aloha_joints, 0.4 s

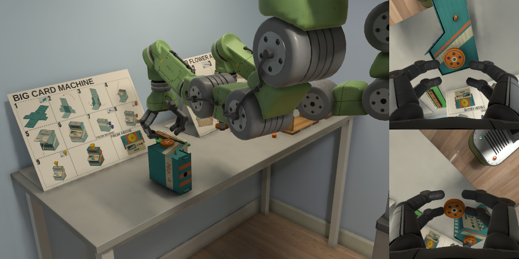R joints -10 -3 69 52 73 -163 -52, 522 -119 953, 0 -1 -100, -71 71 0, 28, tips 18 -23 130, 18 21 129, -18 27 130, -18 -27 130. L joints -15 36 38 30 50 -133 -46, 636 46 944, -1 -2 -100, 35 94 -2, 48, tips 19 32 131, 18 -32 130, -18 -31 130, -18 32 131. Torso joints 714. Base. Camera -282 778 1426, 68 -64 -37, -69 -72 -3
[-0.259, 0.632, 0.665, 0.532, 0.870, -2.317, -0.808, 0.38, 0.019, 0.032, 0.131, 0.018, -0.032, 0.130, -0.018, -0.031, 0.130, -0.018, 0.032, 0.131, -0.182, -0.051, 1.197, 0.909, 1.269, -2.844, -0.900, 0.22, 0.018, -0.023, 0.130, 0.018, 0.021, 0.129, -0.018, 0.027, 0.130, -0.018, -0.027, 0.130, 0.714, 0.000, 0.000, 0.000]

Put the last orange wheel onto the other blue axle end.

[-0.233, 0.576, 0.732, 0.555, 0.910, -2.366, -0.834, 0.38, 0.019, 0.032, 0.131, 0.018, -0.033, 0.131, -0.018, -0.031, 0.130, -0.018, 0.032, 0.130, -0.211, -0.043, 1.200, 0.901, 1.248, -2.825, -0.864, 0.22, 0.018, -0.024, 0.130, 0.018, 0.020, 0.129, -0.018, 0.021, 0.128, -0.018, -0.021, 0.128, 0.714, 0.000, 0.000, 0.000]
